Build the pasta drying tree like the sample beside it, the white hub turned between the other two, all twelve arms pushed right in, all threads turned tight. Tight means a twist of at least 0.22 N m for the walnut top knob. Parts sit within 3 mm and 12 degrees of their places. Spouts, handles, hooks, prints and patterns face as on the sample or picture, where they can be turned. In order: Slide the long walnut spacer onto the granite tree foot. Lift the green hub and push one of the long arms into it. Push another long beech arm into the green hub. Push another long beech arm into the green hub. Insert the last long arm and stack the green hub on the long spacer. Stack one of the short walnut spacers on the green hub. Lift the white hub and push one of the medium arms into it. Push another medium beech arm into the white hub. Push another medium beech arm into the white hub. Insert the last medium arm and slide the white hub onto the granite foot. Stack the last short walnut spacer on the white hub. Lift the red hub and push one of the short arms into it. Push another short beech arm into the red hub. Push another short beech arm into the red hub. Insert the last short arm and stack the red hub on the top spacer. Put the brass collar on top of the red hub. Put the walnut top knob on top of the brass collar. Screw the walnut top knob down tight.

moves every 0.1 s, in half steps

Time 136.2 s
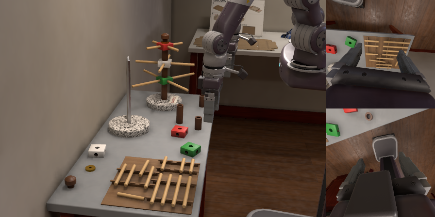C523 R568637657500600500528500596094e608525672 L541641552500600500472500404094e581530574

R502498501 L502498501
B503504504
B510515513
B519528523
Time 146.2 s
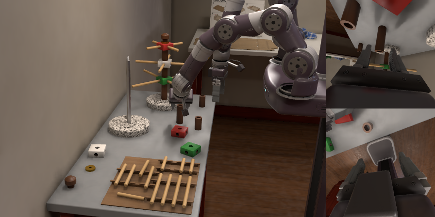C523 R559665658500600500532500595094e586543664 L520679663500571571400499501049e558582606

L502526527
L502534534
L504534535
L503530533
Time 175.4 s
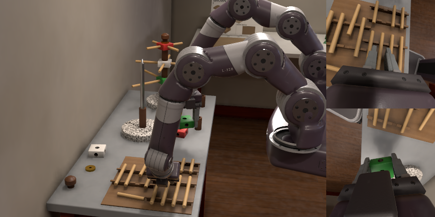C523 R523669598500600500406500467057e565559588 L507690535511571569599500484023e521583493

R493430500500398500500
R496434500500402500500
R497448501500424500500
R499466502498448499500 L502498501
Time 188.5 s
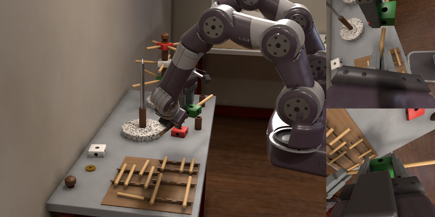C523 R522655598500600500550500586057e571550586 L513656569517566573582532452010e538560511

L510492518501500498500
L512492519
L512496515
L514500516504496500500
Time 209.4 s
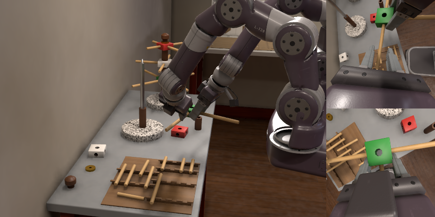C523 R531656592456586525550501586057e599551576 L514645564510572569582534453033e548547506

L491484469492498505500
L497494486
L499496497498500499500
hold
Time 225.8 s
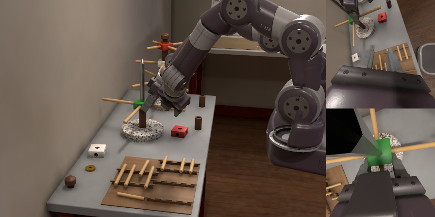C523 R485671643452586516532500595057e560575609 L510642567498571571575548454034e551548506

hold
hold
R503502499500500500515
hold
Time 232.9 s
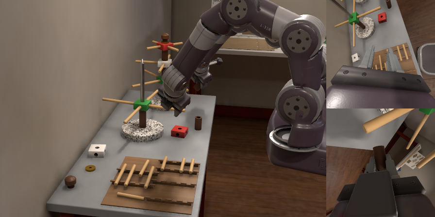C523 R545664705509572568450444566029e575575628 L510642567498571571575548454034e551548506

R474440435480574567500
R472440435478576566500
R469440436476576565500
R465440438476576562500
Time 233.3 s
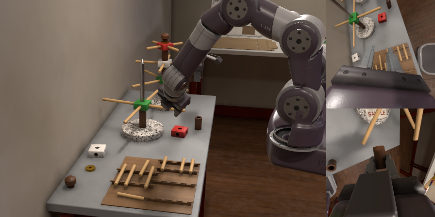C523 R539652691503585553522448582029e577562621 L510642567498571571575548454034e551548506

R462440439474576561500
R459440441470576559500
R456440442469576558500
R453440443466574554500
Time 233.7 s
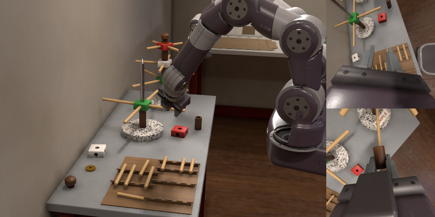C523 R530640679489592537579485559029e581553616 L510642567498571571575548454034e551548506

R450442443462574554500
R446442446460574553500
R444444446457574551500
R441444447453572549500
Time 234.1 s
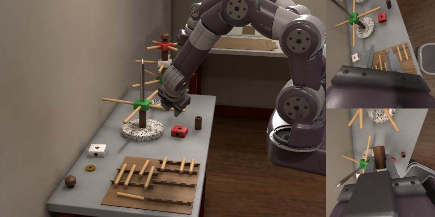C523 R519628668470593522595530506029e584547612 L510642567498571571575548454034e551548506

R439444451452570548500
R436446451448568546500
R433448452446568546500
R430450454442566544500
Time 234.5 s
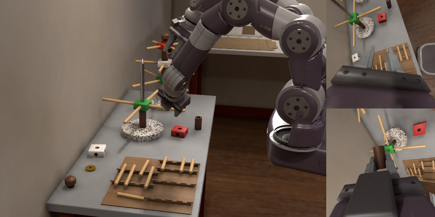C523 R505617658447584511569549447029e585544610 L510642567498571571575548454034e551548506

R427452455439562542500
R426454457437560541500
R425456458435558540500
R428466460436550538500
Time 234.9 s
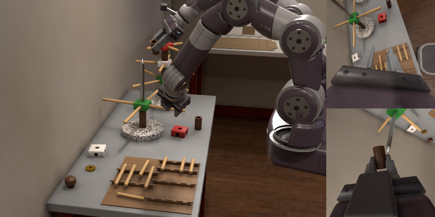C523 R491609650430571504528533410029e583544607 L510642567498571571575548454034e551548506

R437478468442542533500
R459494479461528521500
R480504490481514512500
R493504496
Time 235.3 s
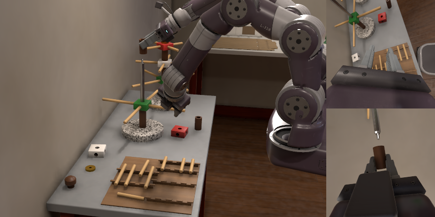C523 R480606645418557502498501400029e580547607 L510642567498571571575548454034e551548506

hold
hold
R502504497
R500510496498500499500
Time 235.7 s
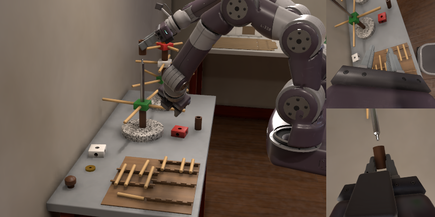C523 R479607644417556502498500400029e580547607 L510642567498571571575548454034e551548506

R500518496
R500524496
R500528496
R502528497
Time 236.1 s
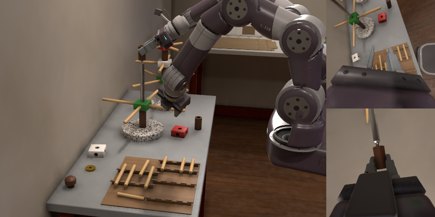C523 R479613644417556501498500400029e578549608 L510642567498571571575548454034e551548506

R503526499
R503524499
R503518499
R502516497498498499500
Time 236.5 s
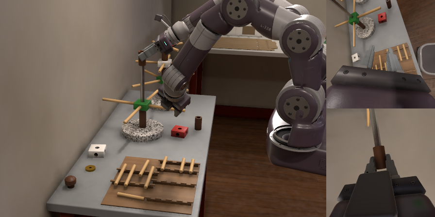C523 R479618644417556501498500400029e577552609 L510642567498571571575548454034e551548506

hold
hold
hold
R502510497
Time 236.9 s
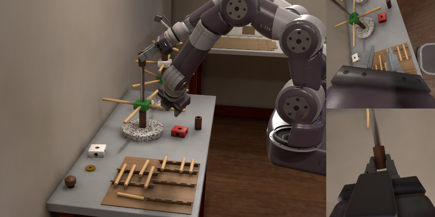C523 R479619644417556501499500400029e577552609 L510642567498571571575548454034e551548506

R502526497
R502552497
R500578496e474536515 Le497504501
R500596496
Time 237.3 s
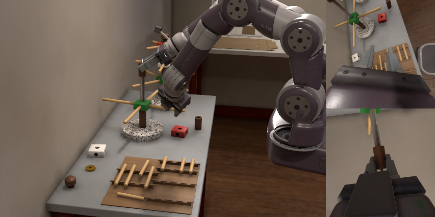C523 R479631644417556501499499400029e574557611 L510642567498571571575548454034e551548506

R502600497
R502600497
R503590495
R503568495
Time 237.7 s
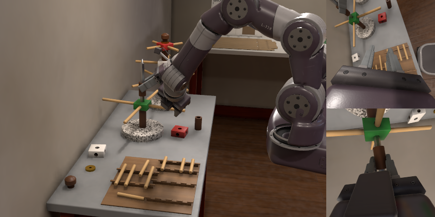C523 R479650644417556500499499400029e569570615 L510642567498571571575548454034e551548506

R503548495
R503526495
R503514495
hold
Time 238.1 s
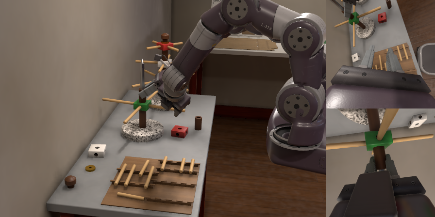C523 R479657644417556501499499400029e567575615 L510642567498571571575548454034e551548506

hold
R503504495500500500517
hold
hold
R500494500500500500500
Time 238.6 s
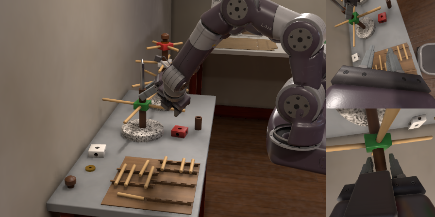C523 R479658644417556501499499400045e567576615 L510642567498571571575548454034e551548506

R503494499
R514488499
R530478497
R553466498506492499500
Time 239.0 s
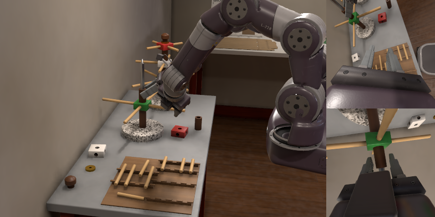C523 R482655644417556501498499400045e569573615 L510642567498571571575548454034e551548506

R573458496515482498500
R590458495535462496500
R600462494553444495500
R604466491561432493500
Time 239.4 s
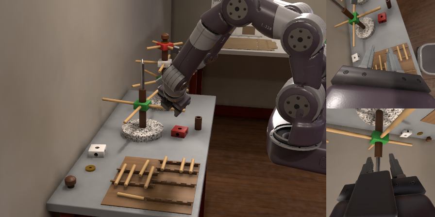C523 R500647643419559494524523406045e580560616 L510642567498571571575548454034e551548506

R605468490565424491500
R607468491565422491500
R602470490559426492500
R582478492546442493500
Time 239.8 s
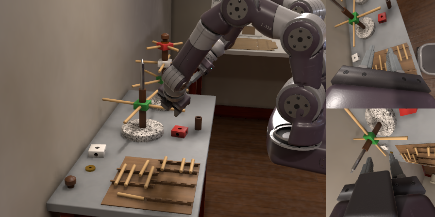C523 R522640641430569483567556451045e593549615 L510642567498571571575548454034e551548506

R555484494529460495500
R528492496515478495500
hold
hold
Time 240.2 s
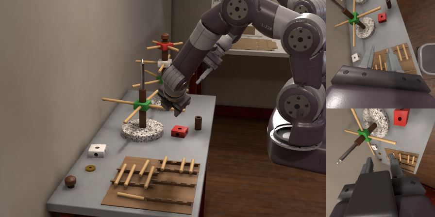C523 R529638641435573481575559472045e596546614 L510642567498571571575548454034e551548506

hold
hold
B502499506
B504497516
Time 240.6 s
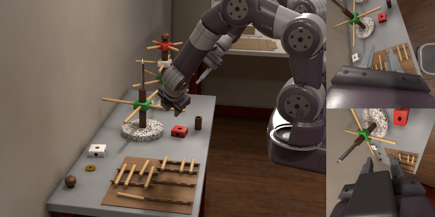C523 R529638640435573480576559472045e596546614 L510642566498571571575548455034e551548506

B507496528
B510495539
B513493549
B515491558
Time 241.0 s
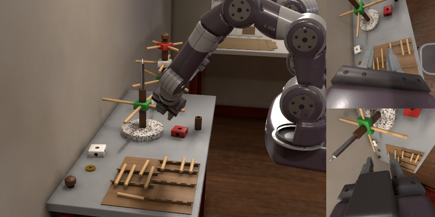C523 R514638633438574473578559481045e583546614 L503642557490571570580548463034e550548502

B517491565
B519490571
B520490575
B521489578
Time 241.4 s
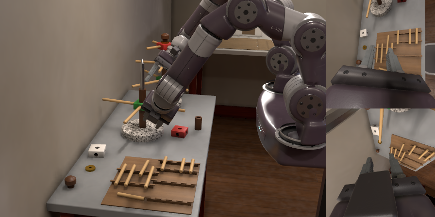C523 R491638618444574462580559495045e559546611 L494642542477571567585548478034e551548495

B521489578
B520489577
B519490574
B518491570
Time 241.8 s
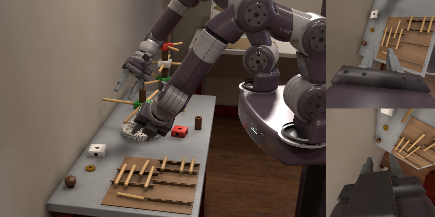C523 R464639590455574449579559516045e535546602 L487642517461571559588548501034e553548487

B517492563
B515492555
B512493546
B509495536
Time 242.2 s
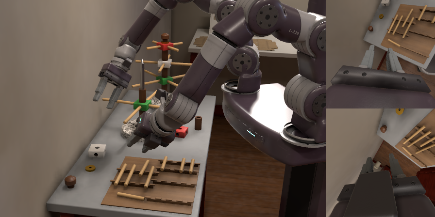C523 R450639567465574442575559530045e518546592 L485642499452571551587548516034e556548482

B506496525
B503498513
hold
hold
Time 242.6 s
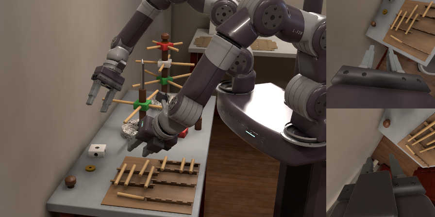C523 R448638561468574441574559533045e514546589 L486642495449571549586548520034e557548480

hold
hold
hold
R501508506509486505500
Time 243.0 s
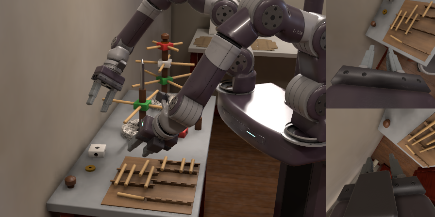C523 R448638561467574441574559533045e514546589 L486642495449571549586548520034e557548480

R499520513516470512500
R496538521527448521500
R494552529535428527531
R492558535539418529500
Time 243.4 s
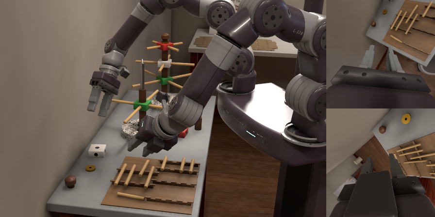C523 R447646565478581445546558567054e508552590 L486642495449571549586548520034e557548480

R494560536538416530500
R494558536536414529500
R494558536535412527500
R493558538535410524500
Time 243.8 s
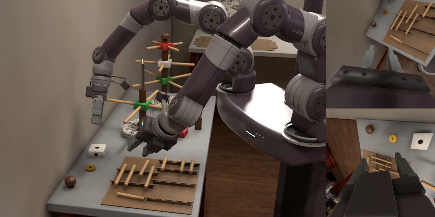C523 R445660573492591459482539590076e501562590 L486642495449571549586548520034e557548480

R493560538533410523500
R493560538532410520500
R493558538532408517500
R490556539530408516500
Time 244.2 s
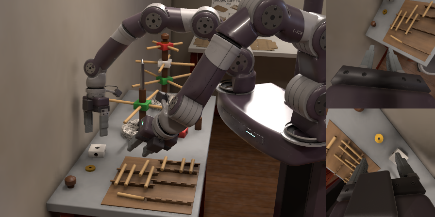C523 R443673582501598479423514562076e495572589 L486642495449571549586548520034e557548480

R490556539529410513500
R493560534525422509500
R494560525520438505500
R496548514514464504500
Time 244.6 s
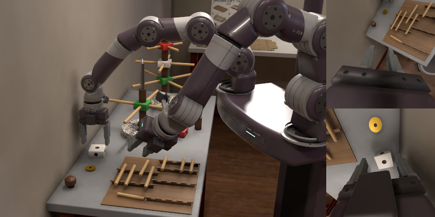C523 R441686589501600497400502510076e491582587 L486642495449571549586548520034e557548480

R501532506505486503500
R504514500
R503502499501500503500
R501498498502500501500
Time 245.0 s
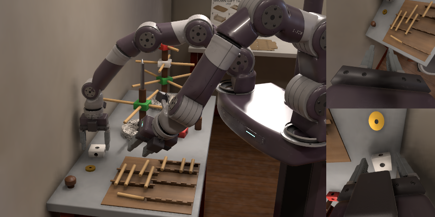C523 R440691590500600500400500503076e490585587 L486642495449571549586548520034e557548480

hold
hold
R503508502 Le506508501
R502518504
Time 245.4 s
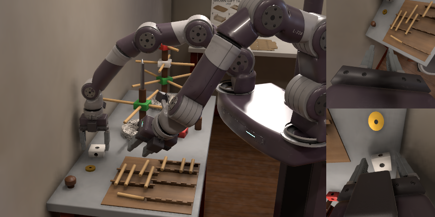C523 R440692590500600500400500503076e490586586 L486642495449571549586548520034e558548480

R502528504500502500500
R501532503
R502528501
R503516499
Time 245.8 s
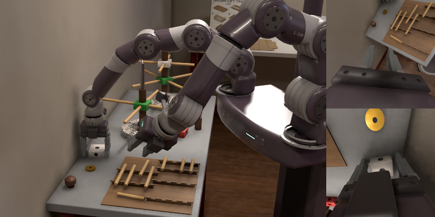C523 R440698591501600500400501504076e489592587 L486642495449571549586548520034e558549481

R503506499
hold
hold
R503498499502500501460
